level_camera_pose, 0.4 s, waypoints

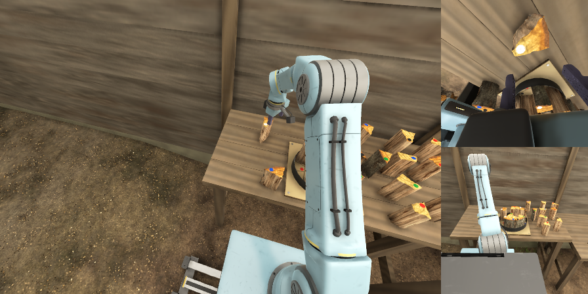R 216 564 583, 1 100 0, 74 0 67, 72. Base. Camera 733, 0 79 62, 100 0 0
R554641396501600500574500567072 B500500500

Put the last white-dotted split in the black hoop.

R549643400500600500570500571072 B500499500
